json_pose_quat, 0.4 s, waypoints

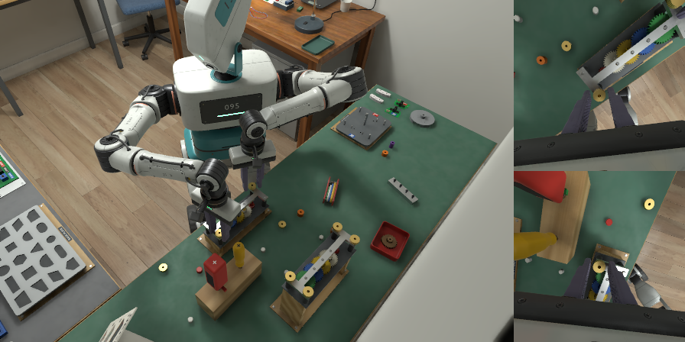R 510 -116 111, 0 0 -100, -74 -67 0, 35. L 361 17 111, 0 0 -100, 6 -100 0, 35. Base. Camera 1070 -160 1029, -63 17 -76, 24 97 2
{"right": {"position": [0.510, -0.116, 0.111], "rotation": [0.001, 0.913, -0.407, 0.000], "gripper": 0.035}, "left": {"position": [0.361, 0.017, 0.111], "rotation": [0.001, -1.000, -0.028, 0.001], "gripper": 0.035}, "base": [0.000, 0.000, 0.000]}

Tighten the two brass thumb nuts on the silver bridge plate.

{"right": {"position": [0.510, -0.115, 0.111], "rotation": [0.001, 1.000, 0.027, -0.001]}, "left": {"position": [0.361, 0.018, 0.111], "rotation": [0.000, -0.889, -0.457, -0.001]}}
